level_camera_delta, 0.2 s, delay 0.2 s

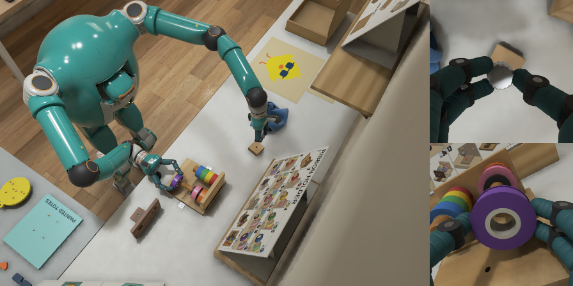R -129 1233 563, 83 6 -55, -52 42 -74, 49, tips 0 -33 145, 12 33 146, -12 33 146. L 214 1186 742, 20 98 -5, -30 1 -95, 15, tips 0 18 145, 12 -15 145, -12 -14 145. Base. Camera 1298, 2 86 51, 100 -2 0

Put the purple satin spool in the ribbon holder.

R503500499500500499485t500522494i500482496m500482496 L499501500500500500485t500487494i500512495m500509497 B500500500
